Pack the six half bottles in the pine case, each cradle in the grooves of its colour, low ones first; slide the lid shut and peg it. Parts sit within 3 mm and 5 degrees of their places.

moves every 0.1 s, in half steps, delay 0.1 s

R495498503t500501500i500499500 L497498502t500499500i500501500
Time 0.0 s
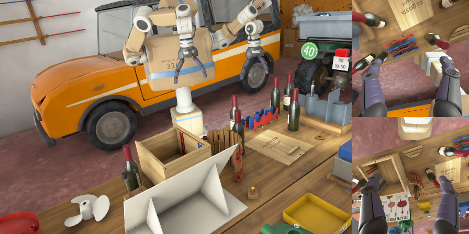C525 R508586533500600500597500525126t500426646i500574647e462516568 L593603568500600500403500475126t500575646i500426647e614520617

R479504501t500512500i500488500 L500512507t500488500i500512500
R453516495502502496500e441492472 L502536515
R424532490503504493500t500511500i500489500 L504564526500498500500t500489500i500511500
R400544488504506491500t500507499i500490499 L507586531t500493499i500510499
R388548488503508489500t500506500i500489500 L510598536500496500500t500494500i500511500e538566494
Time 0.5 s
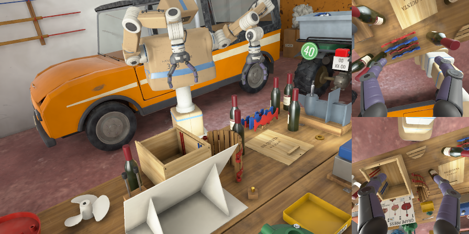C525 R496591531503600501597497523106t500438646i500561647e449515562 L594614572500600500403500474106t500562646i500439647e618524617

R383550488504508488500t500505500i500496500 L512602539500494500500t500495500i500510500e537578492
R382548494503508486500t500506500i500496500 L516604542500490500500t500494500i500505500e538586498
R378546499502510485500t500499500i500494500 L520606544500482500500t500497500i500501500e535590504
R381548499499512487500t500511501i500474498 L520600542500472500500t500494501i500516500e531584512
R389552497496512489500t500502500i500499500 L520594537497462499500t500499500i500501500e524582516
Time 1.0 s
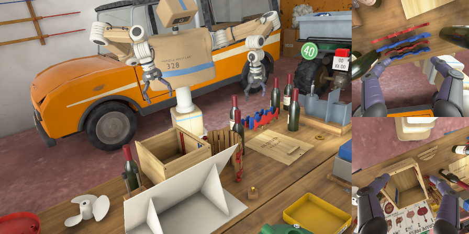C525 R465605528517599503597483514089t500445646i500550647e410524554 L599643582499600502407500463088t500554646i500449647e628545617

R410540493495508491500t500507500i500494500 L516578527496466498500t500497500e513566511
R432522492498504497500t500498499i500512500 L509560515496476498500e509552507
R458508492 L504534507499488498500
L502512503
hold
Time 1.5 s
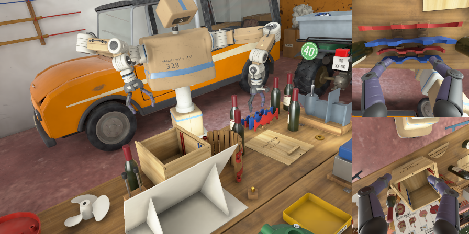C525 R446613526522597500597478510083t500449646i500549647e388534559 L602660587500600501418501443084t500551646i500450647e632561619

hold
Ri500501500
hold
hold
R498494504 L497494502
hold
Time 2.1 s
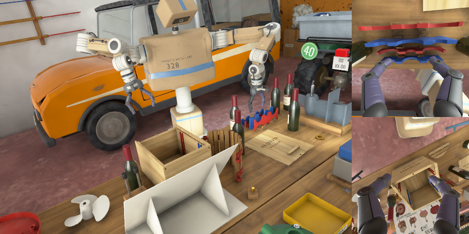C525 R446613526522598500597479510086t500449646i500551647e389534559 L602660587500600500418501443084t500551646i500450647e632561619

hold
hold
L501522502498500501500
L503546501
L503550501
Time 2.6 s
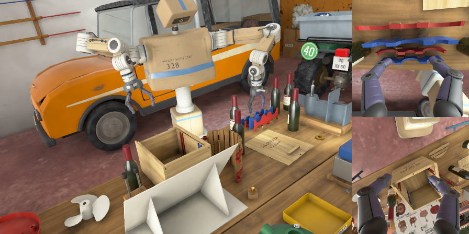C525 R446613526522598500597479510086t500449646i500551647e388533560 L601663587500600500417500444084t500551646i500450647e632562619

L502542499
L500534500
L498526501e497530499
L499514503e500522504
hold
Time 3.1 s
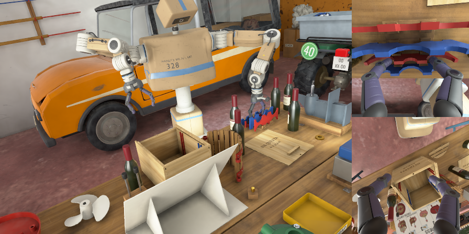C525 R446613526522598500597479510086t500449646i500551647e388533560 L602674586500600500417500444084t500551646i500450647e631570617

hold
Lt500496500i500505500
hold
hold
Lt500498500i500505500
Lt500498500i500505500
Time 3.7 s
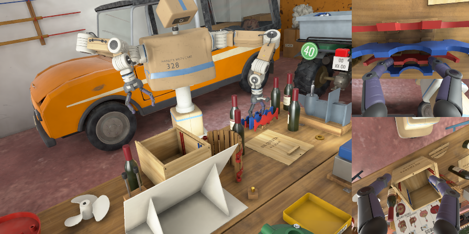C525 R446613526522598500597479510086t500449646i500551647e388533560 L602674586500600500417500444075t500547646i500455647e631571618

Li500505500
Lt500499500
Lt500496500i500508500
Lt500494499i500509499
L498498501
Lt500493500i500509499
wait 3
L499478503
L499454503
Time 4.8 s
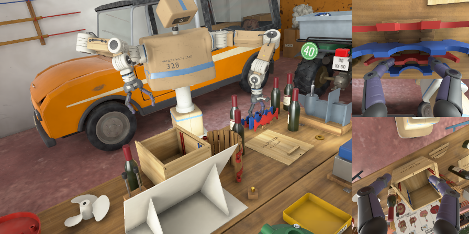C525 R446613526522598500597479510086t500449646i500551647e388533560 L602674586500600500417500444071t500546646i500458647e631571618

L498432501t500493499i500510499
L499420498503500501500t500492499i500511499
L496406481501498502500t500491499i500513499
L491398461497498502500t500490499i500515498
L484402442494496501500t500489499i500517498e486440476
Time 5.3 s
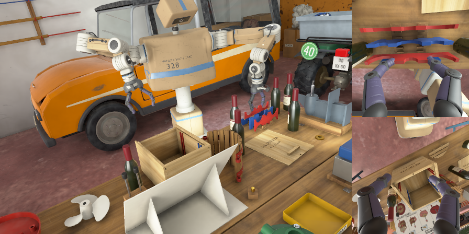C525 R446613526522598500597479510086t500449646i500551647e388533560 L602656585499600499418499443068t500544646i500459646e633562621

L480410428492494502500e472434461
L476414417492492502500t500487499i500519497e466436455
L471422420492492502500t500486499i500520497e461442454
L462430425495492503500t500485498i500522496e453448449
L455438433497492502500t500484498i500523496
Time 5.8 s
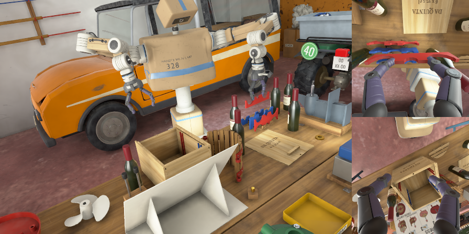C525 R446613526522598500597479510086t500449646i500551647e388533560 L596632565498600492421493439067t500544646i500460646e626545612

L452456452498492501500i500525495
L460474473501492502500t500483498i500526495e462480464
L478488490t500482497i500527494e477486481
hold
hold
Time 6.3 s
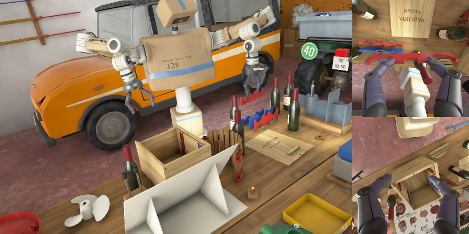C525 R446613526522598500597478510086t500449646i500551647e388533560 L586622553497600492426492433067t500543646i500460646e616537602

hold
L501498502
hold
B501498499
B504490496
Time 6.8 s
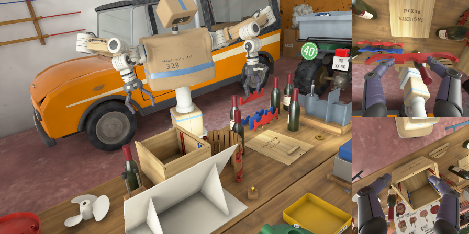C525 R446613526522598500597479510086t500449646i500551647e388533560 L586622553496600492426492434067t500543646i500460646e616537603

B509480491
B514469486
B518460482
B521452479
B523447476
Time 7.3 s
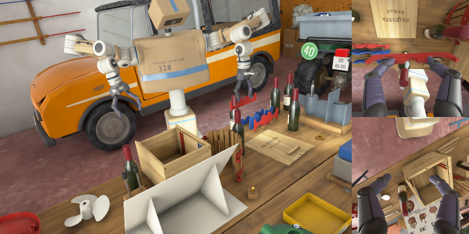C525 R428613518522598499598479505086t500449646i500551647e374534555 L568622538496600492423492437067t500543646i500460646e603537588

B524442474
B525440473
B526440473
B524443475
B523446476
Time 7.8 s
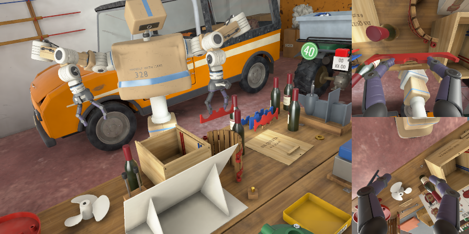C525 R388613505521598497598478495086t500449646i500551647e340533548 L530622511495600492417492445067t500543646i500460646e571537559

B520454479
B517461482
B513470487
B509480491
B504491496
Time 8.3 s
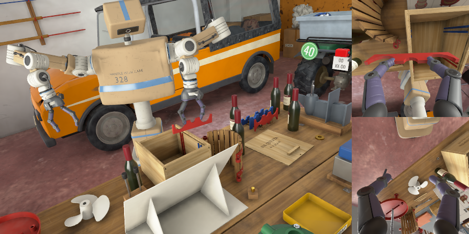C525 R360613498521598495597478489086t500449646i500551647e313533544 L503622495495600493413492451067t500543646i500460646e545537538

hold
hold
hold
hold
hold
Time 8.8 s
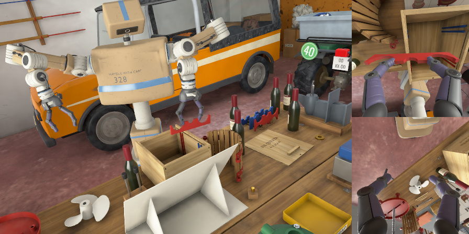C525 R360612498521598495597479489086t500449646i500551647e310533544 L502622494495600493413492451067t500543646i500460646e542537536

hold
hold
L474494504502494499500
L442492504503488498500
L411496511506482499500e425484464
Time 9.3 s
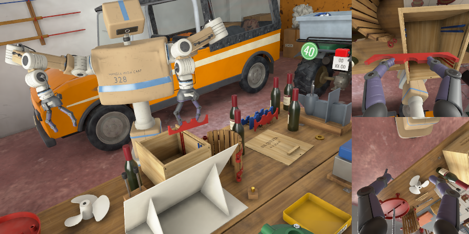C525 R360613498521598495597479489086t500449646i500551647e310533544 L498622494495600493415493449067t500543646i500460646e540537535

L394504522508478498500e410484463
L392512530507476496500e406498463
L405520531505476497500e416514469
L428522527503480498500
L455520518503486501500
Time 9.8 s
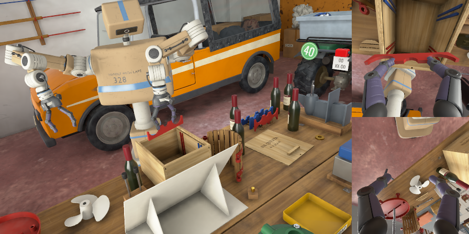C525 R359613498521598495597478489086t500449646i500551647e310534544 L471625500500600499427499432067t500543646i500460646e518536525

L478512511
L495502503
hold
L502498503500500500500
L502498503
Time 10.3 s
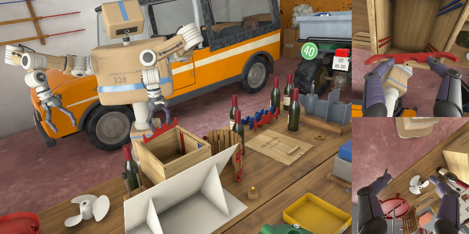C525 R359613498521598495597478489086t500449646i500551647e310534544 L467628501500600500430500429067t500543646i500460646e512538523

L502500503
L504508502
L505518501501500497500
L504524502
L502526503
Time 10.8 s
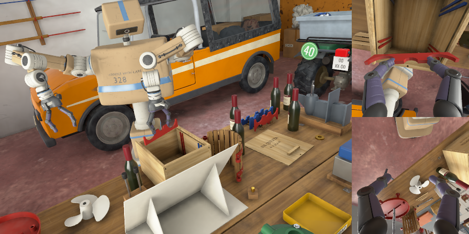C525 R359613498521598495597478489086t500449646i500551647e310534544 L467631501501600501430501429067t500543646i500460646e512539523

L502522503
L504516502500502500500
L502510503500514500500
L501502502500526500500
L501498502500530500500
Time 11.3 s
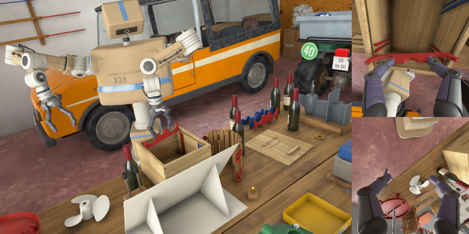C525 R359613498521598495597478489086t500449646i500551647e310534544 L467636501501600501425502434067t500543646i500460646e511543521

L502498503500526500500
L504498502500518500500
L504498502
L502502503
L502506503
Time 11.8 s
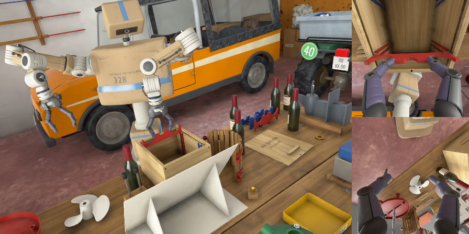C525 R359613498521598495597478489086t500449646i500551647e310534544 L467636501502600501415502447067t500543646i500460646e510542521

L501510502
L501512502
hold
hold
hold
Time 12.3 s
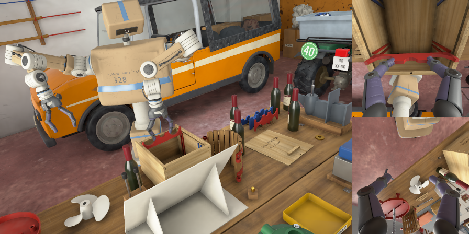C525 R359613498521598495597478489086t500449646i500551647e310534544 L467639501502600501415502447067t500543646i500460646e510544521

hold
L504498502
L505498504
L505498504
hold
hold
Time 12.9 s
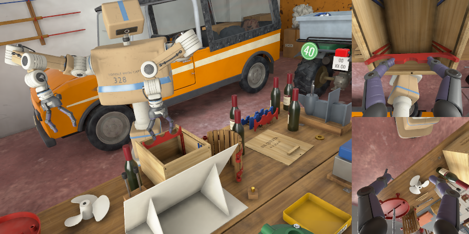C525 R359613498521598495597478489086t500449646i500551647e310534544 L467639501502600501415502447067t500543646i500460646e510544521

L502518503501502502500
L501542502
L501564502
L501576502498500501500
L501586502
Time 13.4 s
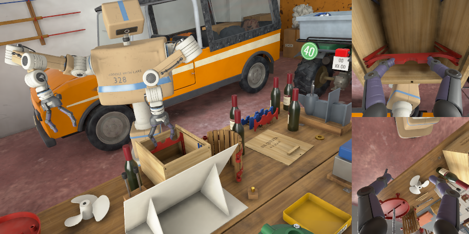C525 R359613498521598495597478489086t500449646i500551647e310534544 L467650501501600502415502448067t500543646i500460646e509550519

L501584502
L502574503e483550494
L502562503
L502544503
L502526503
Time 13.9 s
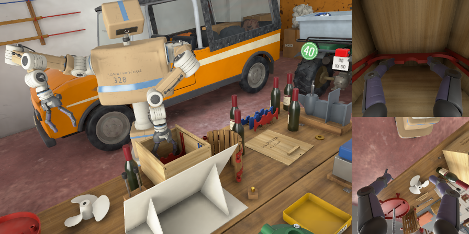C525 R359613498521598495597478489086t500449646i500551647e310534544 L467670501501600501415501447067t500543646i500460646e505565518

hold
L501500502
hold
hold
Lt500487499i500521497
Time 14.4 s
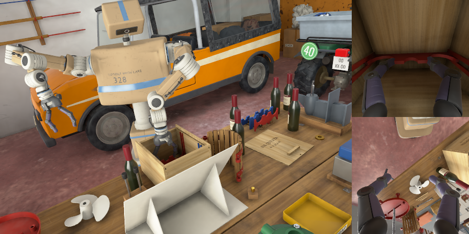C525 R359613498521598495597478489086t500449646i500551647e310534544 L467673501501600501415501448068t500544646i500459647e505568518

Lt500495500i500507500
Lt500501500i500499500
Lt500503500i500497500
Lt500505500i500495500
Lt500507500i500492500
L502498503t500504500
Li500496500
Lt500499500
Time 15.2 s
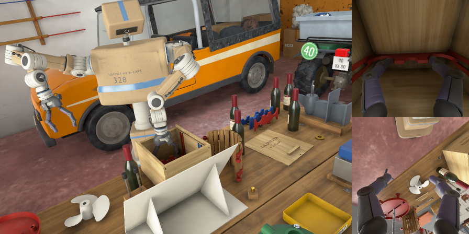C525 R359613498521598495597478489086t500449646i500551647e310534544 L467673501501600501415501448083t500551646i500451647e505568518

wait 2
L501478502
L501458502
L501440502
L504426502
L501404502
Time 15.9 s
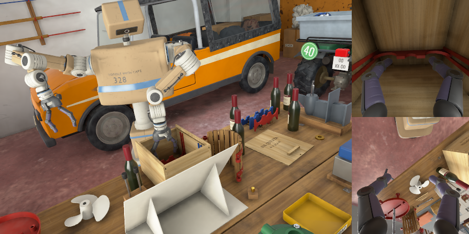C525 R359613498521598495597478489086t500449646i500551647e310534544 L467665501501600500415501448082t500550646i500451647e507562518

L503384501t500506500i500494500
L512380493504494507500t500515500i500485500
L523390484507484515500
L544416472511468526500
L560448464513456534500
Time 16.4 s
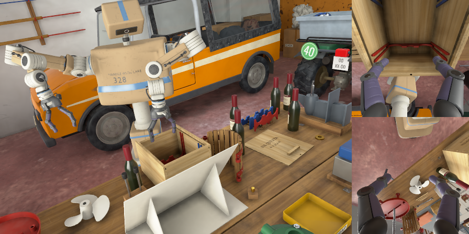C525 R359613498521598495597478489086t500449646i500551647e310534544 L469636499495600502418497443106t500562646i500439647e516544522

L570468465513450537500
L574476472513446534500
L579480481514444531500e593524549
L583484490512444528500e585522556
L588486499512440523500
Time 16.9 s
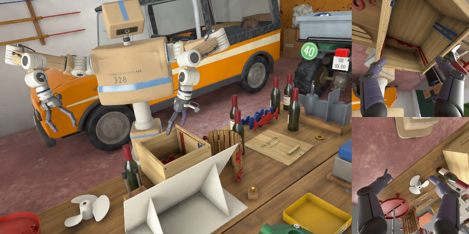C525 R359613498521598495597478489086t500449646i500551647e310534544 L487627490462593503457485411112t500565646i500436647e544548533

L594490505513438518500
L597492514514440515500
L601496521514438512500
L603500527514438508500
L605504535515438505500
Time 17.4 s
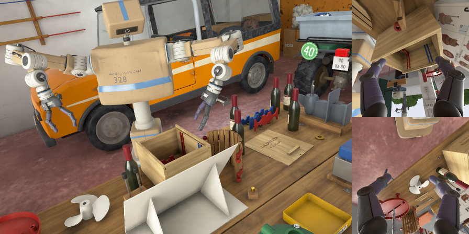C525 R360613498521598495597478489086t500449646i500551647e310533544 L513624492449585486516494401112t500565646i500436647e564555554

L609508542515440502500
L614512546516440500500
L612518547515442498500
L611522550514444496500
L608526552515450493500
